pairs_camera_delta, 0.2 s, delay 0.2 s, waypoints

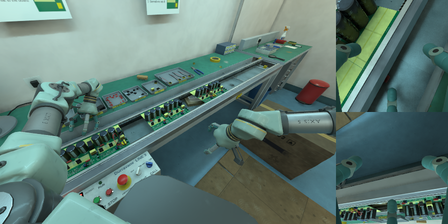R 209 136 566, -10 43 90, -95 -32 5, 100, tips 0 -58 147, 50 29 147, -50 29 147. L -437 98 657, -15 99 -8, -98 -16 -9, 103, tips 0 60 147, 52 -30 146, -51 -30 147. Base. Head 22 42. Camera 602, 2 -74 -67

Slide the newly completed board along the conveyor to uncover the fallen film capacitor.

R: position x=+0 y=+0 z=+0 rotation rx=-0.4 ry=-0.1 rz=-0.3 grip=+1 thumb thumb_x=+0 thumb_y=+0 thumb_z=+0 index index_x=+0 index_y=-1 index_z=+0 middle middle_x=+0 middle_y=+0 middle_z=+0 | L: position x=+3 y=+11 z=+2 rotation rx=+0.2 ry=+0.4 rz=-0.4 thumb thumb_x=+0 thumb_y=-1 thumb_z=+0 index index_x=+0 index_y=+0 index_z=+0 middle middle_x=+0 middle_y=+0 middle_z=+0 | base forward=+0 left=+0 turn_left=+0.0 | head pan=-0.1 tilt=+0.0
